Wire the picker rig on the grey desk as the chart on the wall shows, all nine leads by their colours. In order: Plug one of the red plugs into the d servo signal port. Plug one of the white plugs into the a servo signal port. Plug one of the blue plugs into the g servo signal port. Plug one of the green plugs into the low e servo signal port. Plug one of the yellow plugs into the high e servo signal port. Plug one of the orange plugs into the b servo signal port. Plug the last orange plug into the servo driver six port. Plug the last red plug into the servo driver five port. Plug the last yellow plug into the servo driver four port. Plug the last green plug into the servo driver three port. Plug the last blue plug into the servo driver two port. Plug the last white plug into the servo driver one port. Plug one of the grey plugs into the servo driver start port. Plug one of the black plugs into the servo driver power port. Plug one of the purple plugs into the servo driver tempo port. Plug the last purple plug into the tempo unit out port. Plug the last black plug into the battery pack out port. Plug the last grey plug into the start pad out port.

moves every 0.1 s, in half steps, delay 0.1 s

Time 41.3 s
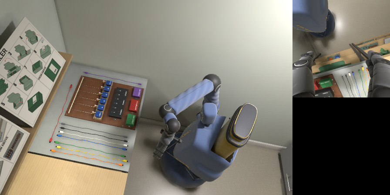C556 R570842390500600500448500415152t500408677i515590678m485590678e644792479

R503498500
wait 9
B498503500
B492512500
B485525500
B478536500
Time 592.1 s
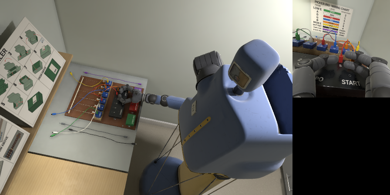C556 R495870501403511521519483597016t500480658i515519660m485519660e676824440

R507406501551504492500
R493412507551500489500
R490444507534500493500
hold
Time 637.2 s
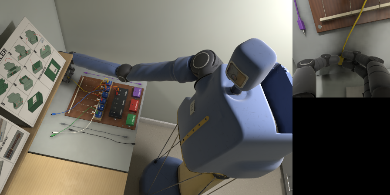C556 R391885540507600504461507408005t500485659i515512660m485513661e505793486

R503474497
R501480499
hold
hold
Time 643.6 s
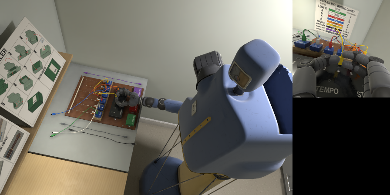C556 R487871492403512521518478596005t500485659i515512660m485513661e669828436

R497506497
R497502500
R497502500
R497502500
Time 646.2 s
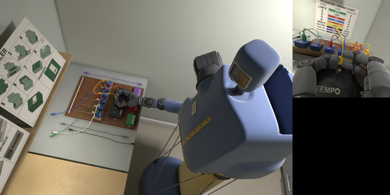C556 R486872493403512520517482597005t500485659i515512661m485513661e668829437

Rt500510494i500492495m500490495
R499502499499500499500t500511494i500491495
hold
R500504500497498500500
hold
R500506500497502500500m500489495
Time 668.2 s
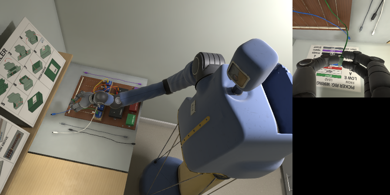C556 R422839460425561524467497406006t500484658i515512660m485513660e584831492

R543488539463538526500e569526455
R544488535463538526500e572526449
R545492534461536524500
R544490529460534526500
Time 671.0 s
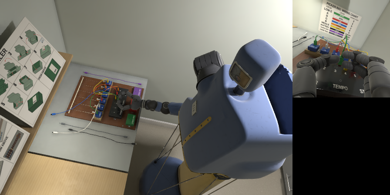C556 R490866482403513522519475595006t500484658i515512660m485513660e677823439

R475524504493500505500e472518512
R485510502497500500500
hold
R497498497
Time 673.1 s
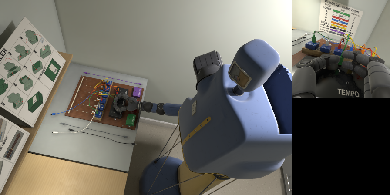C556 R485872482403512520517479596006t500484658i515512660m485513660e671827442

R497502500
R497502500
R496500499
R500498497
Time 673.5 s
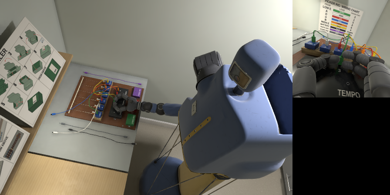C556 R484872483403512520518479596006t500484658i515512660m485513660e670827442

hold
hold
hold
hold
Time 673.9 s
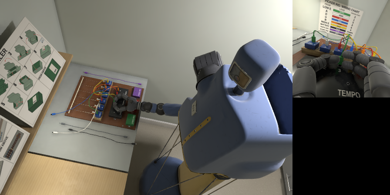C556 R484872483403512520517479596005t500485658i515512660m485513660e670827442

hold
R500498500t500506497i500496498m500495498
Ri500495498m500494498
R500500500500498500500
R500500500499496501500m500494497
R500500500499498501500t500507496
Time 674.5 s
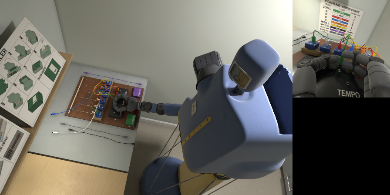C556 R484872483403512520517479596005t500485658i515512660m485513660e670827443

R500502500497502500500
R499502499497500500500
R499502499
R500502500497498500500
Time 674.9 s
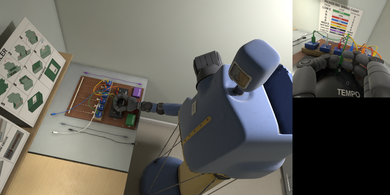C556 R484873483403512519517481597005t500485658i515512660m485513660e670827443

R499502499497500500500
R499502499
hold
hold
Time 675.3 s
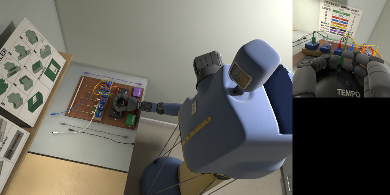C556 R484873483403512519517482597005t500485658i515512660m485513660e670827443

hold
hold
hold
R499502499500502500500t500510495i500492496m500491496
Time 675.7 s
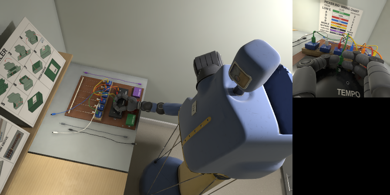C556 R484873483403512519517482597005t500485658i515512660m485513660e670827443

R500502497500504500500t500511494m500491495
Ri500492495m500490495
R499504499497498500500t500511494
Ri500491495
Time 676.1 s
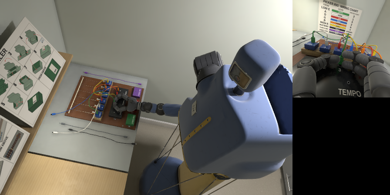C556 R484873483403512520518483597005t500485658i515511660m485513660e670827442

R500506500497502500500
hold
R499508499500498500500
R500508500500496500500
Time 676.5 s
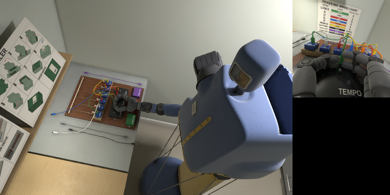C556 R484873483403512520518484597004t500485658i515511660m485513660e670827442

R500508500
R497508500500500500500
R499498499
R499498499500498500500
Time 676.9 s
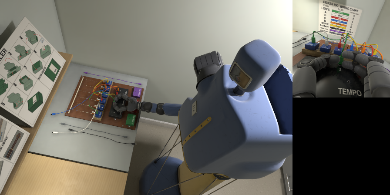C556 R484873483403512520518485597004t500485659i515511660m485513660e670827442

hold
hold
hold
hold
hold
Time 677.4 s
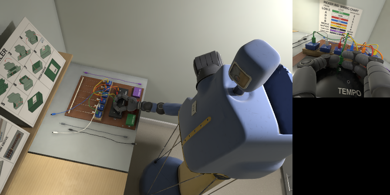C556 R484873483402512519517485597004t500485659i515511660m485513660e670827443

R497500500501500499500t500514491i500490494m500487493
R499502499501502499500t500515491i500489494
R499504499501504499500i500489493
R499508499500504500500
R499510499500500500500
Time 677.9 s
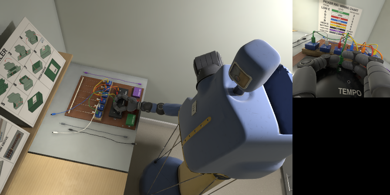C556 R484873483403513521518484597004t500485659i515511660m485513660e670828441

R499510501501496499500
R499510501501500499500
R497512500500504500500
R499514499500500500500
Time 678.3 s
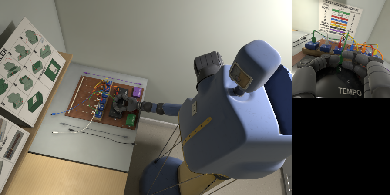C556 R484874483403513521519484597004t500485659i515511660m485513660e669828440

R499514501501496499500
hold
R497512500500502500500
hold
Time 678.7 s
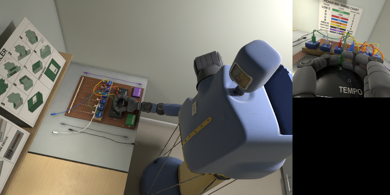C556 R484874483403513520517484597004t500485659i515511660m485513660e670828441

hold
R497512500501500499500
hold
R499508501500500500500
R499504501497500500500t500511493i500492495m500489495
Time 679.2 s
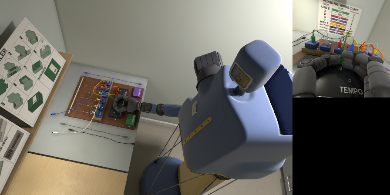C556 R484874483403512521519484597004t500485659i515511660m485513660e670828441

R497502500t500504498i500497499m500496499
R497500500t500499500i500501500m500501500
R497500500t500498500i500502500m500502500
Rt500496500i500504500m500504500
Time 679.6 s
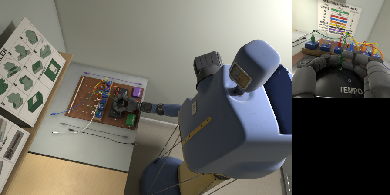C556 R484874483403513521519485597005t500484659i515511660m485513660e670828441

R497498500t500495500i500505500m500505500
R499494499i500505500m500506501
R499492499t500499500i500504500m500506501
Rm500505501
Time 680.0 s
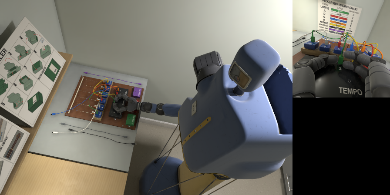C556 R484874483403513521519485597015t500479659i515516660m485517659e670828441

R497496500m500504501
hold
Rm500503502
hold
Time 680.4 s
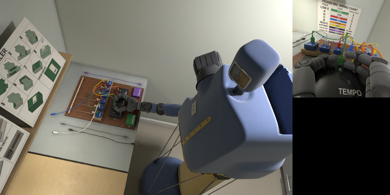C556 R484873483403513521519485597016t500480659i515518660m485518659e670828441

Rt500505500i500496500m500499502
Ri500495500m500497501
R499498499500502500500t500505500i500495500m500496501
R499498499t500504500i500495500m500495500
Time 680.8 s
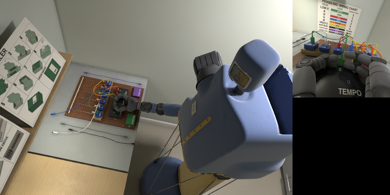C556 R484873483403513521519485597009t500484659i515515660m485516660e670828440

Rt500498500i500495500m500495500
Ri500494500m500501500
Ri500494499
R499500499i500497499m500501500
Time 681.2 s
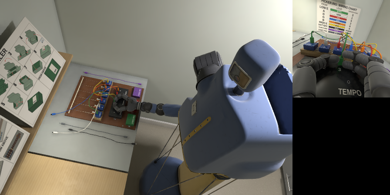C556 R484873483403513522520485597007t500482659i515510661m485514660e670828440

R499502499t500506497i500496497m500495498
R499504499500498500500t500511494i500493495m500491496
R499506499500496500500t500513493i500491494m500490495
R500508500500498500500t500511495i500492496m500492497
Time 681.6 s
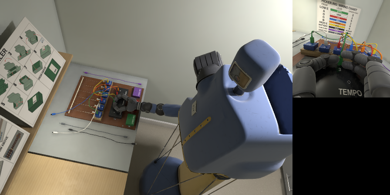C556 R484873483403513521519485597004t500484658i515509660m485512659e670828441

R500508500500502500500t500511494i500492495
R499508499500500500500t500512493i500491495m500491496
R499508499
R499510499
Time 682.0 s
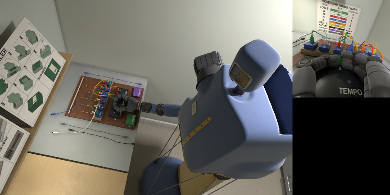C556 R484874483403512521519485597004t500484659i515509660m485512659e669828441

Rt500513492i500490494m500490495
R499510499501500499500
hold
hold
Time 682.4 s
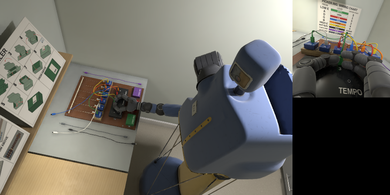C556 R484874483403512521519485597004t500484659i515509660m485512659e669828440

R499504499i500489494
R497500500t500510495i500494496m500493497
Rt500502498i500503499m500500499
Rt500497500i500509500m500505501
R500498497t500496500i500509500m500506501
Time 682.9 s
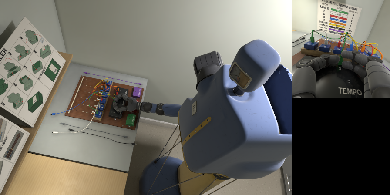C556 R484874483403513521519485597005t500484658i515511660m485513659e670828440

R503498497i500508500m500507501
Ri500503500m500506501
hold
hold
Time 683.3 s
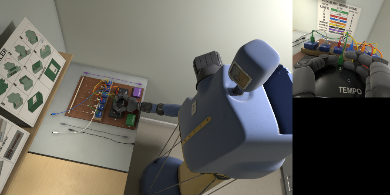C556 R485874483403513521519485597016t500480659i515519660m485519660e670828440

Rm500502501
hold
R506494497
R514490497m500501501
R527486492m500499500
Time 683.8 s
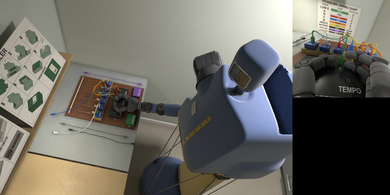C556 R486873483403513521519485597017t500480659i515519660m485520660e671827440

R536478490503500500500t500499500i500501501m500500499
R533448487520502496500
R522418488538502491500i500501500
R504406487549500485500t500499500
